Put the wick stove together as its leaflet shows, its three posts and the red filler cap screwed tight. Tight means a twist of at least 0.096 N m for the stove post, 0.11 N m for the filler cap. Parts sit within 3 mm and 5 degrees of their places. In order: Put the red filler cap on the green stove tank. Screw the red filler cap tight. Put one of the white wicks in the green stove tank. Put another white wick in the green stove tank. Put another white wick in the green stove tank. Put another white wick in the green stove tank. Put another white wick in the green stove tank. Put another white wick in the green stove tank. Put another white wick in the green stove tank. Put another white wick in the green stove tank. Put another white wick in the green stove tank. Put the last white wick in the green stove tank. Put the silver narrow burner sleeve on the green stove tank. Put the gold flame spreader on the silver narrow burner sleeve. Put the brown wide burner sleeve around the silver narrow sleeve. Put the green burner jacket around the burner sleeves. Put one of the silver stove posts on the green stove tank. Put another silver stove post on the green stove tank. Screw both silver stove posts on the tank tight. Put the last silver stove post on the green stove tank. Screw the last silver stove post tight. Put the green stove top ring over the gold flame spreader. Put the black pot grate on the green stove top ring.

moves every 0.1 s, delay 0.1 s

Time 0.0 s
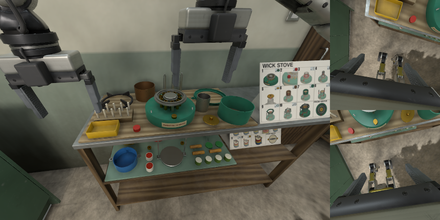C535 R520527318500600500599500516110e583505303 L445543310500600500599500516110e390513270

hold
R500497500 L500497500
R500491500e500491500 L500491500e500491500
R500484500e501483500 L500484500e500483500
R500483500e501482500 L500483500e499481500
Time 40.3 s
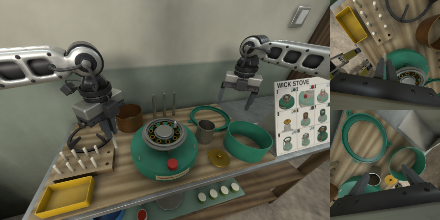C535 R568569357500600500589500455090e603520294 L464567319500600500546500589009e402514282

L547485515e543490522
L548488515
L549490516
L550493516
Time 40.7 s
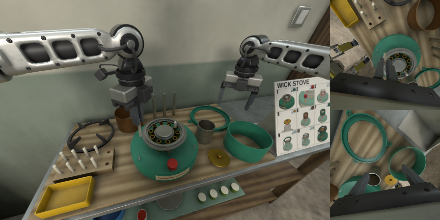C535 R568569357500600500589500455090e603520294 L484561326500600500546501589009e422511290

L550496516
L548500515
L546504515
L537508512
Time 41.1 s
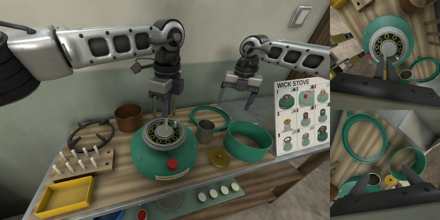C535 R568569357500600500589500455090e603520294 L505560332500600499546501589009e445512294

L522512507
L508511504
hold
L500501501
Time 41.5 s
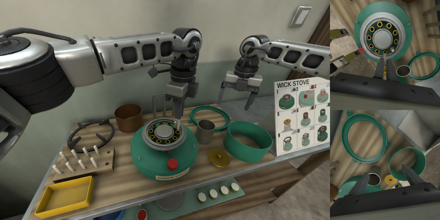C535 R568569357500600500589500455090e603520294 L511564334500600500546500589009e452514294

hold
hold
L500507500
L500513500
L500515500
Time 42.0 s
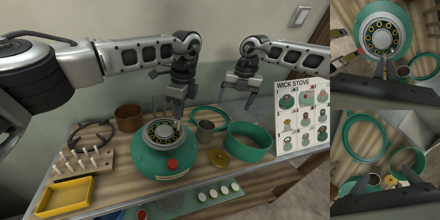C535 R568569357500600500589500455090e603520294 L511567334500600500546500589009e451516295

L499515500
L500520500
L500524500
L500522500
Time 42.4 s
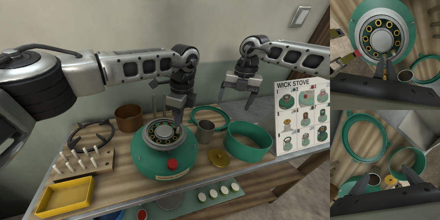C535 R568569357500600500589500455090e603520294 L511575334500600500547500589009e450520296

L500518500
L500510500
L500504500
hold
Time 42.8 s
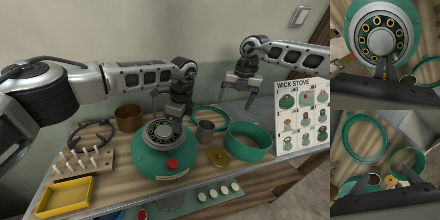C535 R568569357500600500589500455090e603520294 L511580334500600500546500589009e450522296

hold
L500501500500500500508
hold
hold
hold
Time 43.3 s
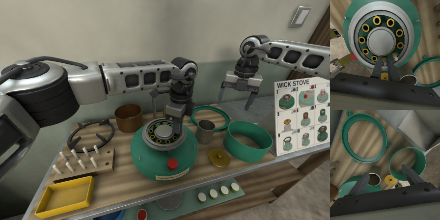C535 R568569357500600500589500455090e603520294 L511580334500600500546500589017e450522296

L500494500
L500484500
L495480500
L486485498
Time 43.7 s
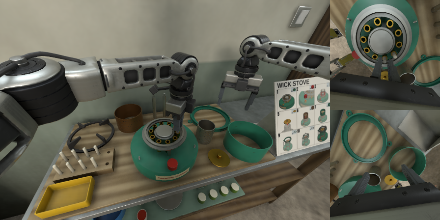C535 R568569357500600500589500455090e603520294 L511575334500600500546500589017e449520296

L473491496
L459496495
L450498494500500500509e450493494
L448500493
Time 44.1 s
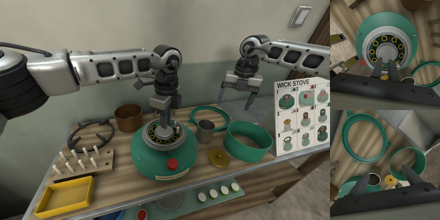C535 R568569357500600500589500455090e603520294 L495573332500600501546499589026e433517294

L448502493
L448504493
L448505493
L448506493
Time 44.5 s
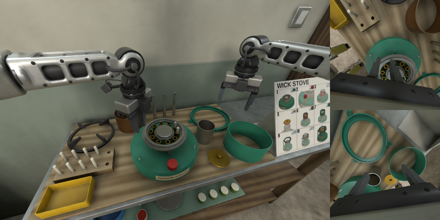C535 R568569357500600500589500455090e603520294 L472574329500600501546499589026e412517288

L449508493
L449509493
L449512494
L450516494e469506474
